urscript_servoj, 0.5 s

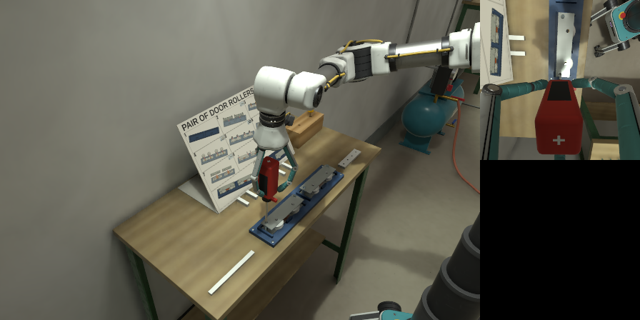R joints 72 19 -76 96 73 -100 -50, 576 10 173, 1 0 -100, -55 83 -1, 43, tips 0 -29 199, 26 13 198, -23 13 199. Torso joints 482. Base. Camera 490 732 801, 18 -78 -60, -98 -21 -1
servoj([1.2583, 0.3308, -1.3230, 1.6799, 1.2744, -1.7375, -0.8710])
rq_move(192)
set_thumb([0.000, -0.029, 0.199])
set_index([0.026, 0.013, 0.198])
set_middle([-0.023, 0.013, 0.199])
set_torso([0.482])
set_base([0.000, 0.000, 0.0000])

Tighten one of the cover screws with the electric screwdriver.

servoj([1.2584, 0.3298, -1.3207, 1.6805, 1.2820, -1.7444, -0.8603])
rq_move(213)
set_thumb([0.001, -0.012, 0.195])
set_index([0.005, 0.000, 0.192])
set_middle([-0.007, 0.002, 0.194])
set_base([0.000, 0.000, -0.0002])
